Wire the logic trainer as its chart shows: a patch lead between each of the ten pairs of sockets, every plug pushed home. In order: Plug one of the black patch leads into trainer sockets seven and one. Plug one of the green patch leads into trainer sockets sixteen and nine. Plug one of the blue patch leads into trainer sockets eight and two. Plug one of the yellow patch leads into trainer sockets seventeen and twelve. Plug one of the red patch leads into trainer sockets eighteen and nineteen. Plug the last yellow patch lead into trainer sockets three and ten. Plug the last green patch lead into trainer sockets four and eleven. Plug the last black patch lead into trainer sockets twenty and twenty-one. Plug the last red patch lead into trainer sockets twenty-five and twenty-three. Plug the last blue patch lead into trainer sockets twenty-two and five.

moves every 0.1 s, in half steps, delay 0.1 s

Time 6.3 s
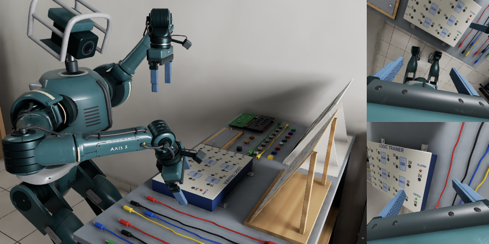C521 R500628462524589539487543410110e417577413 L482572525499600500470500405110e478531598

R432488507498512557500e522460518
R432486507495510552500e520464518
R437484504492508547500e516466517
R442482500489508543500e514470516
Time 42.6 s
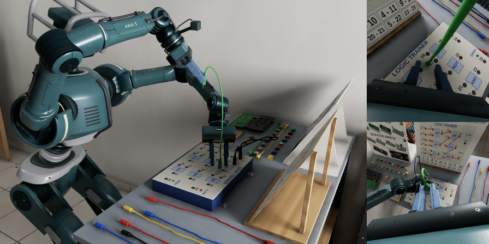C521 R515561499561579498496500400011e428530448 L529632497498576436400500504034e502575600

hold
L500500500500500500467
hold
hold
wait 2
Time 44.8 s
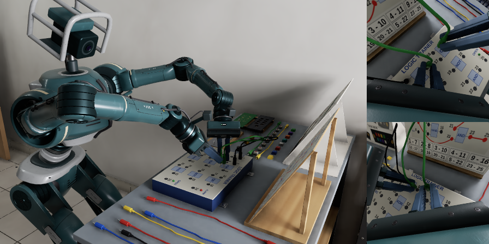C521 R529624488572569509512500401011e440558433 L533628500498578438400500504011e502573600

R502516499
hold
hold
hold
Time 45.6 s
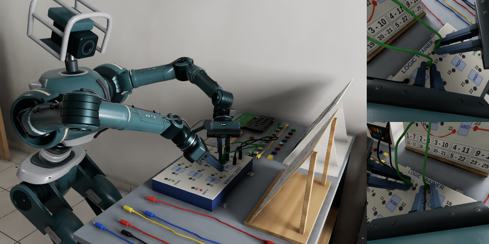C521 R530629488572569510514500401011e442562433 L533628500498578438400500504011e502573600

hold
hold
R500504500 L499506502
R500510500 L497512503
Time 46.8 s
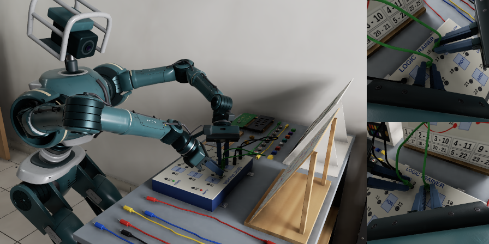C521 R530633488573568510513500401011e443564433 L533633500498578438400501504011e502575600

hold
R500512500 L500514500
R500522500 L500522500499500502500
R500528500500500500500 L500530500
R500532500 L500536500500500500500
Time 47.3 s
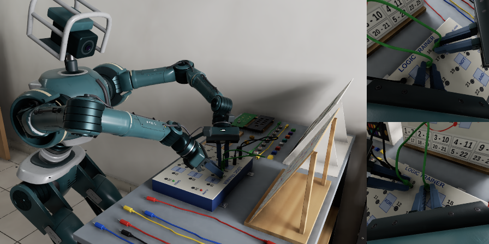C521 R530634488573567509513499401011e443565433 L533634500498577437400500504011e502576600

R500530500 L501534498
hold
hold
R499516502 L500516500
R499506502 L500506500506500502500
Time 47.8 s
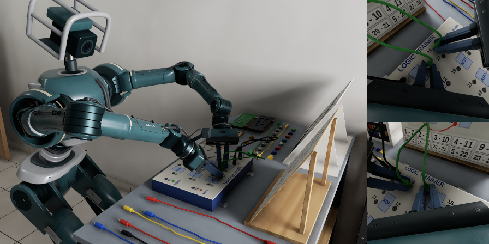C521 R530635488574566509513499401011e444567432 L533635500499576435400501504011e503578601

R499500502500500506500 L500500500
R500496500 L500496500
hold
hold
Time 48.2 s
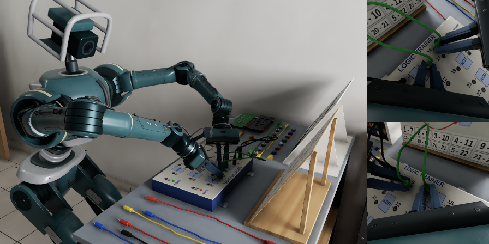C521 R530635488572568509513500401011e444566433 L533635500498578437400500504011e502577601

hold
hold
R499496502500500500511 L500496500500500500511
hold
hold
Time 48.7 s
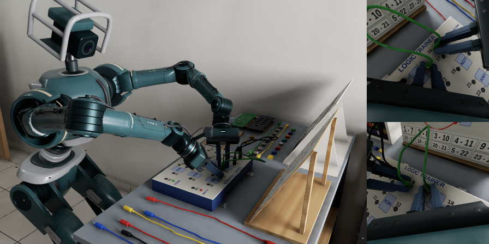C521 R530634488572569510513500401019e444566433 L533634500498578437400500504020e502577600

R499502498
R493494496 L500494506
R476478496 L499478518e495484517
R461462492499502504500e468464488 L494462531500502500500e492476531
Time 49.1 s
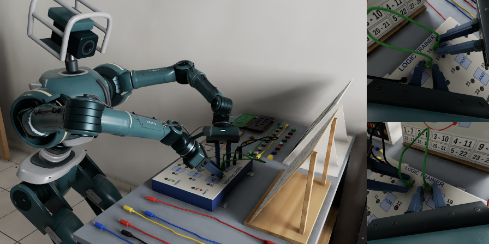C521 R529633488572569509513500401022e443565432 L533633501498578437400500504022e502576601

R446448484500504508500e454448486 L485450544500504500500e488474546
R436438477498506514500 L474444551499508502500e485474556
R429434469497510518500 L459442554499512502500e482478561
R429434463498512522500 L443446551500516500500e478478562
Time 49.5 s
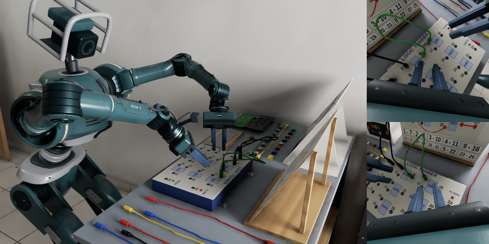C521 R516621484567574506509500400022e433555429 L529622511495578437400500508022e500570611

R426436458499514527500 L428456547500520500500e477484558
R425438456501516529500 L420466539499524502500e478490552
R425444456502516533500 L418480528499526502500e484498539
R427450454501516535500 L427496518498526501500e492506525
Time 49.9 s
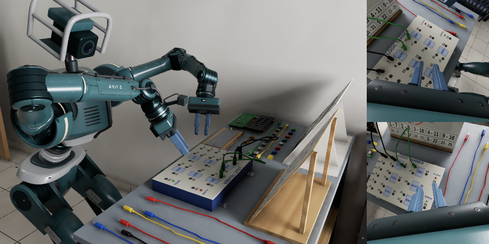C521 R500607474552586499498500400022e418547425 L512613521485577438403500524022e495567623

R430460451502516533500 L446512511499522502500
R434470452504518534500 L466518506499516502500
R436484452506518534500 L485512502500508500500
R440498453506518534500
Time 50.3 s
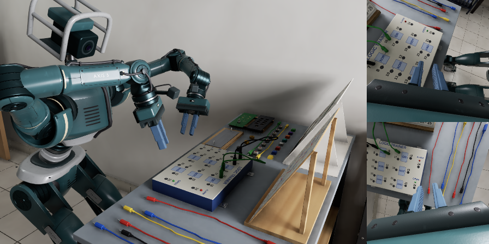C521 R485599464528596496486500401022e408545423 L502615523476577440407500537022e494569627

R440510451506518534500
R440524451508518533500e485534478 L501500498
R440540453508518533500e484544473
R440552453508516533500e481542477
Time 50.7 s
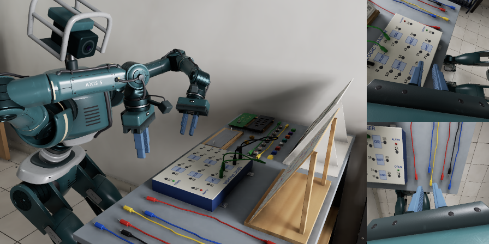C521 R471602454503600500473501404022e404550419 L502615523476577441407500538022e494569627

R440560453510516532500e477540477
R441568456513518530500
R445574459513518530500e481558477
R450576462513516530500
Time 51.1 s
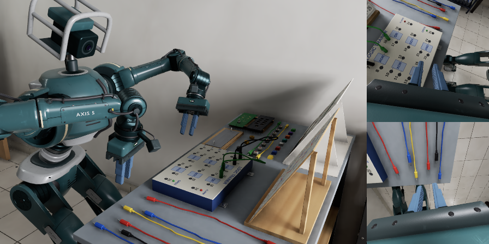C521 R458616444480597510460501408022e399560414 L502615523476577441407500538022e494569627

R455574468513516530500
R463566474513516528500e498536491
R475556483516516527500e508532494
R488538491513514520500e513518497
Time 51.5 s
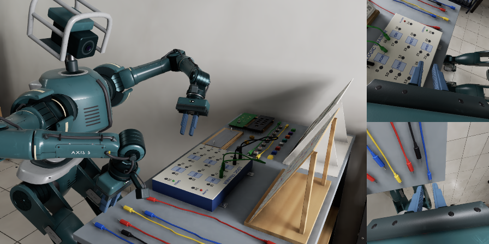C521 R449631437461589524449500414022e397571410 L502615523476577441407500538022e494569627

R497516497506506510500e511508499
hold
R500500500
hold
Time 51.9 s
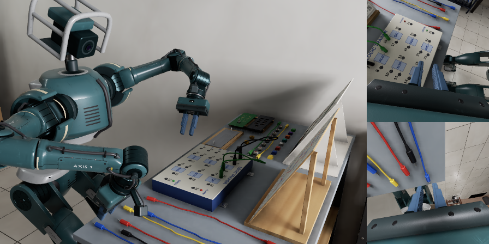C521 R448635436456585529445500416022e399574410 L502615523476577441407500538022e494569627

R495504503503500505500
R485516511510500517500
R478530515516500525500
R478540515518498527500
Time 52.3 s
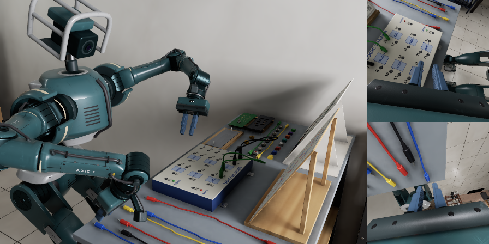C521 R446637438449579533445500416022e401574410 L502615523476577441407500538022e494569627

R480544511515498522500
R488542507509500515500e518526501
R495530503504500507500
R499514502
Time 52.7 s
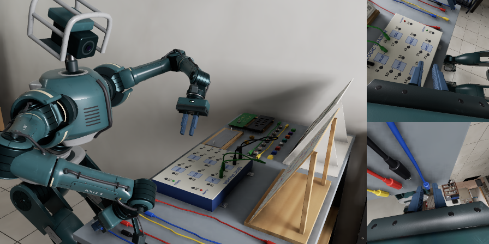C521 R442646440438567540446499416022e407579410 L502615523476577441407500538022e494569627

hold
hold
R500506500501500498478
hold
R501506502
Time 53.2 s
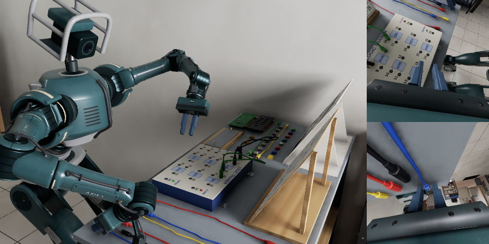C521 R442646440437566540446500416018e408580410 L502615523476577441407500538022e494569627

hold
R503504505
R501484504499502496500
R501460504496502493500
